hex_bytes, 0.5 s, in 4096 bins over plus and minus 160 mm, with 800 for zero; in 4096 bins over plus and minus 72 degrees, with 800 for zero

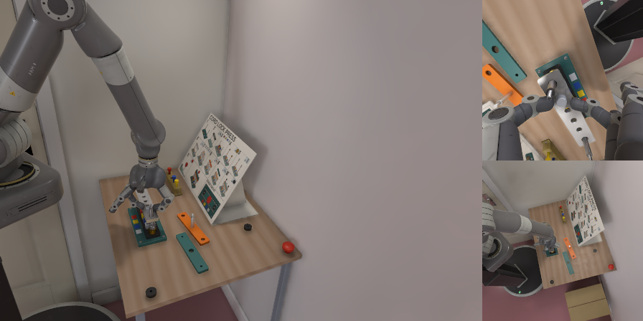R -259 662 869, -5 100 -1, -100 -4 5, 26, tips 0 -27 158, 30 109 169, 0 22 160, -30 105 171. Base. Camera 1543, 4 46 89, 100 -9 0

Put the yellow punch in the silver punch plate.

7DA80C6EE800800800D2880080080080084F7BD8008008008008A2782800800800
